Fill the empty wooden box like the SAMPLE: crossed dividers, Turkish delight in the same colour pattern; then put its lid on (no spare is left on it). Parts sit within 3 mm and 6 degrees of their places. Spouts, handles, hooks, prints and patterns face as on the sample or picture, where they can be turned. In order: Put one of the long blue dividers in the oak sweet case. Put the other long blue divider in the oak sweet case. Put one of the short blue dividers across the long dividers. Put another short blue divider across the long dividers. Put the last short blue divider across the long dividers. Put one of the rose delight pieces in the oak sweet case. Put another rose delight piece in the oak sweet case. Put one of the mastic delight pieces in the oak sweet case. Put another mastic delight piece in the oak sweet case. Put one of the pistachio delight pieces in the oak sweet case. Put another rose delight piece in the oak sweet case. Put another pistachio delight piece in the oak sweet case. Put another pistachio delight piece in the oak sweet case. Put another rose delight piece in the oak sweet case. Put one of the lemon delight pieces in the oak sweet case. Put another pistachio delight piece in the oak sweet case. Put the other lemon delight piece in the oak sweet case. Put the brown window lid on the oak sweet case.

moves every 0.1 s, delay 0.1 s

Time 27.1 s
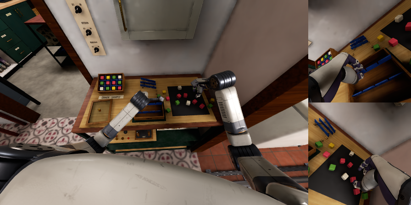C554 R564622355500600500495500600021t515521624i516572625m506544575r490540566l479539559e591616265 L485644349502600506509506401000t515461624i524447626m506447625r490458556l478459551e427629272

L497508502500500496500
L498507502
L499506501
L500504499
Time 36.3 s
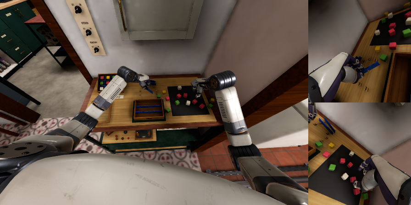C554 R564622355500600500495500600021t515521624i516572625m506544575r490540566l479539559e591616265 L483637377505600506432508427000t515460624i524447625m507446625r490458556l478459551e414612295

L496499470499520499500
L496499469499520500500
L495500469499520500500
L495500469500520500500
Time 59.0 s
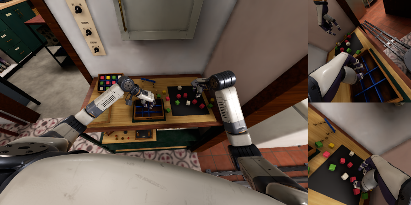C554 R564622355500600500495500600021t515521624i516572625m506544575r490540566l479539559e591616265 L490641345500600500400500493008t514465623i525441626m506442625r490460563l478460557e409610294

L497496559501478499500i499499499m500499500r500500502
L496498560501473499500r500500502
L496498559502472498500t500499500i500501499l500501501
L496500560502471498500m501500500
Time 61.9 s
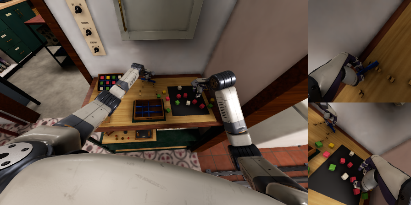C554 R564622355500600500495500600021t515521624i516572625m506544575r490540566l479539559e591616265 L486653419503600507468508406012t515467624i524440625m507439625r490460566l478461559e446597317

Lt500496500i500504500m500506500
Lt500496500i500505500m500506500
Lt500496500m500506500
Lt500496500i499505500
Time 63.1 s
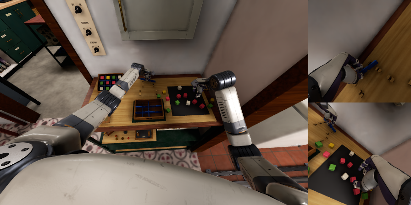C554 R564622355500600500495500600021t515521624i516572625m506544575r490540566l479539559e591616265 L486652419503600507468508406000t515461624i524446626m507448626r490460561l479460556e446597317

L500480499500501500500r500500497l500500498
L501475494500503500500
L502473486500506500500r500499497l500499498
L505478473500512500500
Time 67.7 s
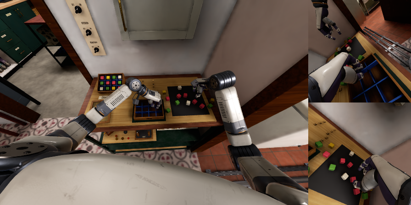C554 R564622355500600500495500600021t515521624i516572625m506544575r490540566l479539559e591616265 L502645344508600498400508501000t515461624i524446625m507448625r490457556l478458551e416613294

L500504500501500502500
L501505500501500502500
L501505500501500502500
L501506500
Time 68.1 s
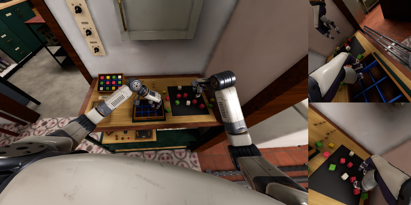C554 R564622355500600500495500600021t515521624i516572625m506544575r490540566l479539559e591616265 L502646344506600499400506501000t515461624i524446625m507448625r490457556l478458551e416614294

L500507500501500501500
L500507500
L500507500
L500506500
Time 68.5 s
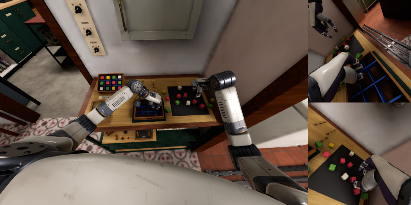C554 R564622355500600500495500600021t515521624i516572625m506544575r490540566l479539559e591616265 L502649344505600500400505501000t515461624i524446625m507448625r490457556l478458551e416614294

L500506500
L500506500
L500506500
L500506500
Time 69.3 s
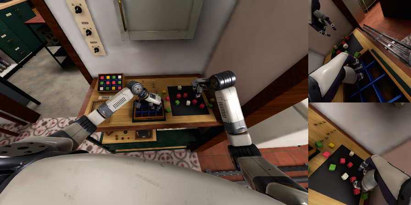C554 R564622355500600500495500600021t515521624i516572625m506544575r490540566l479539559e591616265 L502652344505600500400505501001t515462624i524446625m507447625r490457556l478458551e417615293

Lt500505500i500495500m500495500
Lt500506500i500494500m500492500r500502504l500501502
Lt500503500m500494500r500501503l501502506
Lr500502507l500501504
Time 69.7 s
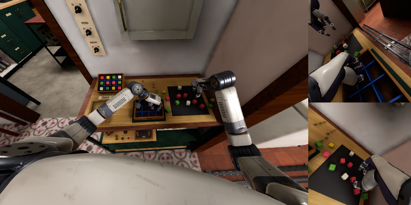C554 R564622355500600500495500600021t515521624i516572625m506544575r490540566l479539559e591616265 L502652344505600500400505501013t514468624i524440625m507440625r490458559l478460554e417615293

Lr500501504
Lr500500504l500500502
Lr500500502
Lr500500502
Lr500500502l500500502
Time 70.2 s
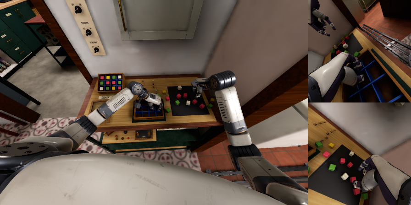C554 R564622355500600500495500600021t515521624i516572625m506544575r490540566l479539559e591616265 L502652344505600500400505501013t515467624i524439625m507439626r490459565l478460558e417615293

Lr500500502
R500498502 L500496500r500501501l501500501
R499494505 L500489500r500501501l501501501
R497492509 L496479500
R496494514 L488469500
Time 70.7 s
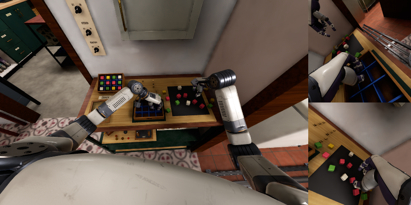C554 R564620356500600500495500600021t515521624i516572625m506544575r490540566l479539559e591615267 L502648344505600500400505501013t515467624i524439625m507439626r490460566l479461560e416614294

R496498517500502500500 L474470500500499500500
R495502518500503500500 L457480499500498500500
R495505518500504500500 L445491498499498501500
R495507517500504500500 L440495498499498501500
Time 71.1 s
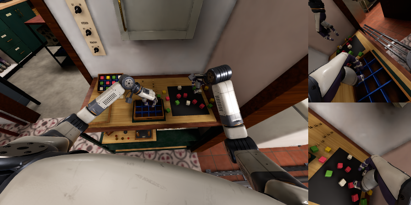C554 R562620363500600500498500600021t515521624i516572625m506544575r490540566l479539559e587613272 L487639343505600500400505499013t515467624i524439625m507439626r490460566l479461560e404609291

R496509516500504500500 L440497499500498501500t500506500i500493500m500494500
R497511515501504500500 L441499499500497501500
R497513513501504500500 L441499499500497501500i500495500
R497514511500504500500 L441500499499497501500
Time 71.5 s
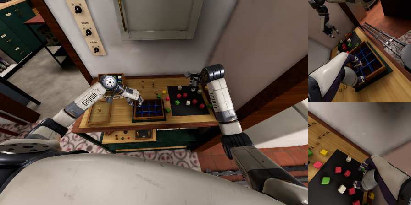C554 R561625369500600500504500600021t515521624i516572625m506544575r490540566l479539559e584613275 L464638343504600500400504496024t514473624i524433625m507433626r490460566l479461560e388602281

R497516510500504500500 L440500499499497501500
R497516509500504500500e497500502 L440501498500498502500
R498518508500504500500e503498501 L441502498500498502500
R500517507501505499500e505497501 L441502499500497501500
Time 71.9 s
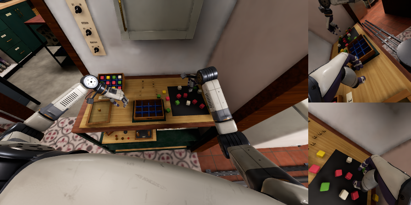C554 R560631373500600500509500600021t515521624i516572625m506544575r490540566l479539559e583613276 L440639342502600500400502492025t514473624i524433625m507433626r490460566l479461560e377592272

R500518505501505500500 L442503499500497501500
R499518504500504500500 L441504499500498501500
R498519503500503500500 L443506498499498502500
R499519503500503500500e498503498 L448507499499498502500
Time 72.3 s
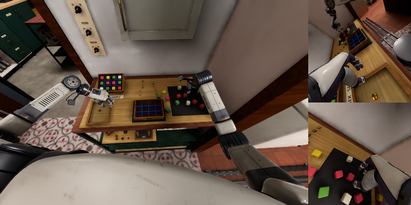C554 R559638375500600500515500599021t515521624i516572625m506544575r490540566l479539559e582613275 L417640342501600500401501489025t514473624i524433625m507433626r490460566l479461560e370583265

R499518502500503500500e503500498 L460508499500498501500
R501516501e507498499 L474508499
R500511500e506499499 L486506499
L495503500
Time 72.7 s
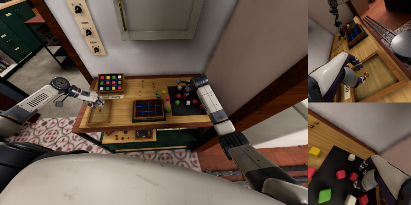C554 R559644375500600500518500598021t515521624i516572625m506544575r490540566l479539559e584613275 L405643341500600500401500487025t514473624i524433625m507433626r490460566l479461560e369581263

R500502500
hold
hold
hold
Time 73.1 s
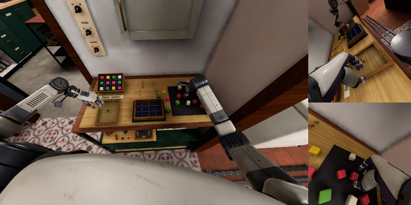C554 R559644375500600500517500598021t515521624i516572625m506544575r490540566l479539559e584613275 L405643341500600500401500487025t514473624i524433625m507433626r490460566l479461560e369581263

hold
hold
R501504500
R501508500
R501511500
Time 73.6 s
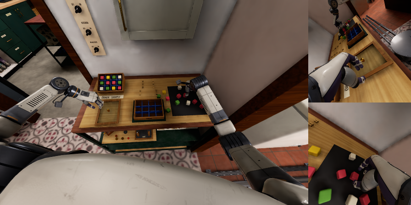C554 R560646375500600500518500598021t515521624i516572625m506544575r490540566l479539559e584613274 L405643341500600500401500487025t514473624i524433625m507433626r490460566l479461560e369581263

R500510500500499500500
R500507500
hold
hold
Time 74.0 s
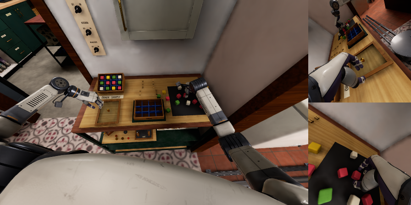C554 R560649375500600500517500599021t515521624i516572625m506544575r490540566l479539559e583614274 L405643341500600500401500487025t514473624i524433625m507433626r490460566l479461560e369581263

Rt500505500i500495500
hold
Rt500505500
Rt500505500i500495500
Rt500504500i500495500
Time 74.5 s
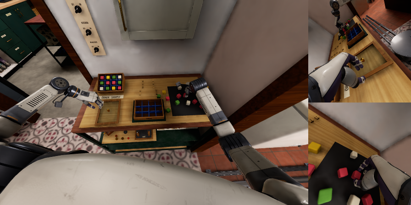C554 R560649375500600500517500599014t515527624i516567625m506544575r490540566l479539559e583614274 L405643341500600500401500487025t514473624i524433625m507433626r490460566l479461560e369581263

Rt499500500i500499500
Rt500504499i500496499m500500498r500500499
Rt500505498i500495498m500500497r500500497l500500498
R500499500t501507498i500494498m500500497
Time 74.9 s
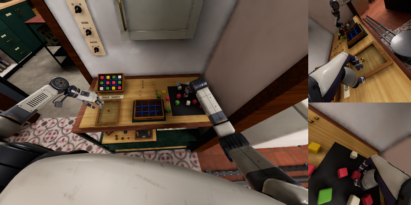C554 R560649375500600500517500599012t515528625i516566626m506544574r490540566l479539559e583614274 L405643341500600500401500487025t514473624i524433625m507433626r490460566l479461560e369581263

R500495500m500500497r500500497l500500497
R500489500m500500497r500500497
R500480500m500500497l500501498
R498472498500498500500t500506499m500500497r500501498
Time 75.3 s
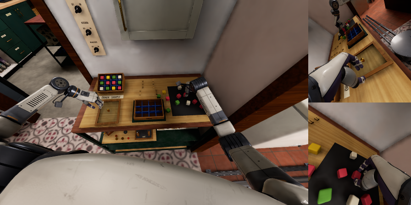C554 R560646375500600500517500599011t515528624i515565625m506544570r490540562l479539556e584613274 L405643341500600500401500487025t514473624i524433625m507433626r490460566l479461560e369581263

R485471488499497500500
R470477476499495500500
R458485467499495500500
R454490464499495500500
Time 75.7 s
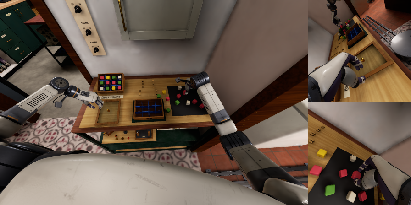C554 R552636369500600499512501599011t515528624i515565625m506544567r490541561l478540555e583614273 L405643341500600500401500487025t514473624i524433625m507433626r490460566l479461560e368581263

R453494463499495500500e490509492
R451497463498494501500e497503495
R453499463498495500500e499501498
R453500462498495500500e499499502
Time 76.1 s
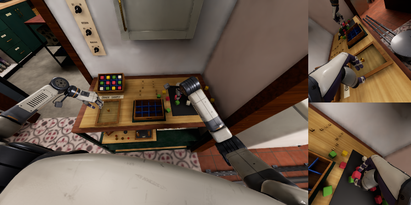C554 R534634354500600498505502600011t515528624i515565625m506544567r490541561l478540555e581617271 L405643341500600500401500487025t514473624i524433625m507433626r490460566l479461560e369581263

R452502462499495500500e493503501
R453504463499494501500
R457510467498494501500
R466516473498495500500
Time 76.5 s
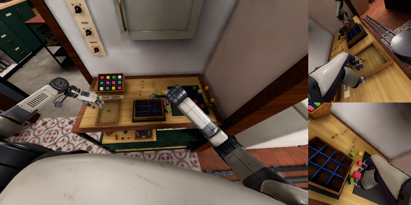C554 R515635339500600497498503600011t515528624i515565625m506544567r490541561l478540555e577619270 L405643341500600500401500487025t514473624i524433625m507433626r490460566l479461560e369581263

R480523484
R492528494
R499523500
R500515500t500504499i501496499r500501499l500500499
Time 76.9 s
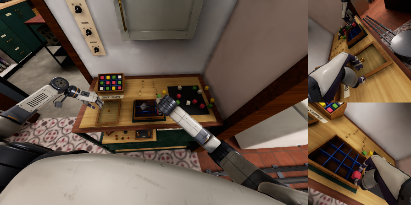C554 R508644334500600496495504600011t515528624i515565625m506544567r490541561l478540555e574622266 L405643341500600500401500487025t514473624i524433625m507433626r490460566l479461560e369581263

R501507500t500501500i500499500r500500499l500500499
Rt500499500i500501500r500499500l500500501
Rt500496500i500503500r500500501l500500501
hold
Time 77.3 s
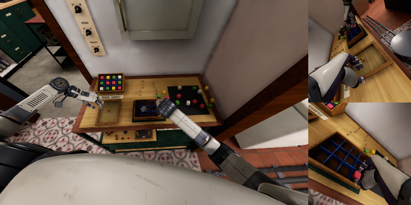C554 R508646334500600496495504600012t515528624i515567625m506544567r490540560l478540555e574623265 L405643341500600500401500487025t514473624i524433625m507433626r490460566l479461560e369581263

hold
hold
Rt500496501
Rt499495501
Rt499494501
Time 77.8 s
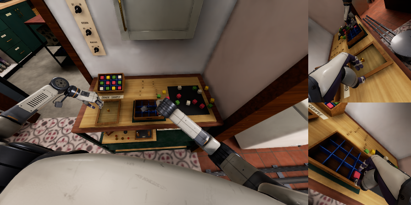C554 R508647334500600496495504600013t515528624i515568625m506544567r490541561l478540555e574623265 L405643341500600500401500487025t514473624i524433625m507433626r490460566l479461560e369581263

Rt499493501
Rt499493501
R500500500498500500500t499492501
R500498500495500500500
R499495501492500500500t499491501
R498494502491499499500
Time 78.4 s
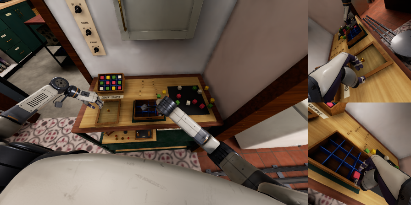C554 R508646334500599490495510599015t515527624i515568625m506544567r490541561l478540555e573622267 L405643341500600500401500487025t514473624i524433625m507433626r490460566l479461560e369581263

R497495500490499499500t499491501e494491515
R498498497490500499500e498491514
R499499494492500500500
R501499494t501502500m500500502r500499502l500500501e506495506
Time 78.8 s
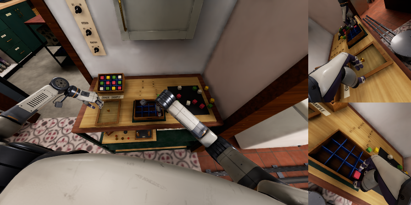C554 R508645333501597477494523597023t514519625i515569625m506544567r490541561l478540555e571619272 L405643341500600500401500487025t514473624i524433625m507433626r490460566l479461560e369581263

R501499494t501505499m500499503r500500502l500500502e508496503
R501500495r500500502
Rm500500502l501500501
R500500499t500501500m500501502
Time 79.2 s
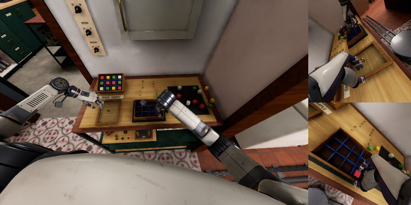C554 R508645331501597477494523597018t515523624i515569625m506543570r490541563l478540557e573618273 L405643341500600500401500487025t514473624i524433625m507433626r490460566l479461560e369581263

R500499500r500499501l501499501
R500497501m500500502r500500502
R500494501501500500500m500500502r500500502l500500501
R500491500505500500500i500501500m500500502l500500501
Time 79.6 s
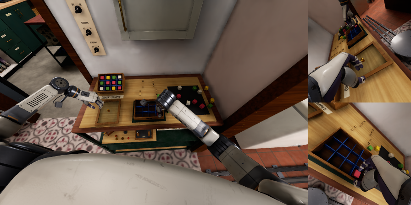C554 R508644331501597477494523597017t515524624i515569625m506543572r490541565l479539558e573618273 L405643341500600500401500487025t514473624i524433625m507433626r490460566l479461560e369581263

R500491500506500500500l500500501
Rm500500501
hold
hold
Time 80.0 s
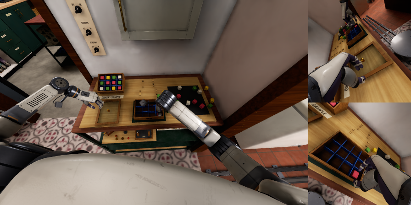C554 R508641331501598482494518598018t515524624i515570625m506543574r490541566l479539559e574618273 L405643341500600500401500487025t514473624i524433625m507433626r490460566l479461560e369581263

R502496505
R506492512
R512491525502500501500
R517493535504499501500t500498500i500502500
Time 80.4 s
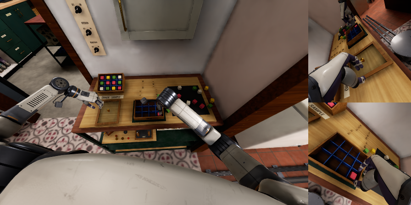C554 R510639336501599483494517598018t515524624i515570625m506543574r490541566l479539559e575616275 L405643341500600500401500487025t514473624i524433625m507433626r490460566l479461560e369581263

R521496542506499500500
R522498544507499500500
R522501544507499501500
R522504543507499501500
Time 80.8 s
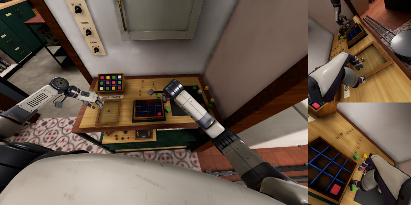C554 R518638353500600491492509599021t515522624i515572625m506543574r490541566l479539559e578612278 L405643341500600500401500487025t514473624i524433625m507433626r490460566l479461560e369581263

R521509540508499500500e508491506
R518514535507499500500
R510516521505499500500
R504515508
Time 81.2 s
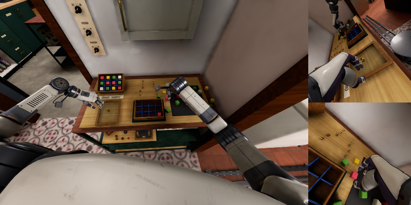C554 R525643367500600499491501600021t515522624i515572625m506543574r490541566l479539559e580610280 L405643341500600500401500487025t514473624i524433625m507433626r490460566l479461560e369581263

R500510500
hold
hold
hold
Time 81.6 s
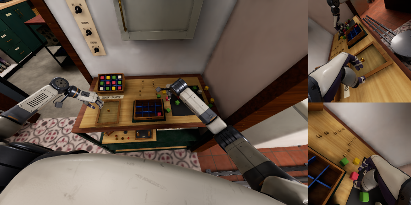C554 R525646367500600500491500600021t515522624i515572625m506543574r490541566l479539559e580611279 L405643341500600500401500487025t514473624i524433625m507433626r490460566l479461560e369581263

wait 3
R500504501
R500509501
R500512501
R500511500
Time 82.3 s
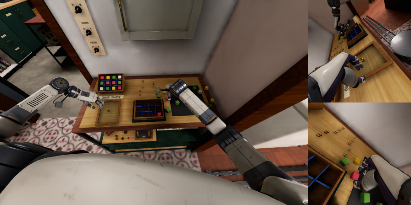C554 R525648367500600500491500600021t515522624i515572625m506543574r490541566l479539559e579611279 L405643341500600500401500487025t514473624i524433625m507433626r490460566l479461560e369581263

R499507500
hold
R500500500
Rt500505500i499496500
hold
